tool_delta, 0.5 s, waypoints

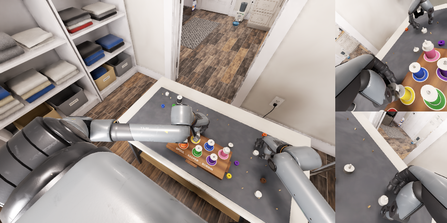R 446 662 266, 0 100 -1, 19 1 98, 39, tips 17 19 124, 26 74 125, 6 74 124, -13 40 67. L 147 604 340, 1 100 0, -83 1 -55, 16, tips 16 -29 124, 25 -62 125, 6 -62 124, -14 -42 57. Camera 723, 0 80 61, 100 0 0

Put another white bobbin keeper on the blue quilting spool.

R501505528500500500491t500505501i500496500m500497499r500500501 L500499514500500500485t502488497i499508498m500504498r500501500
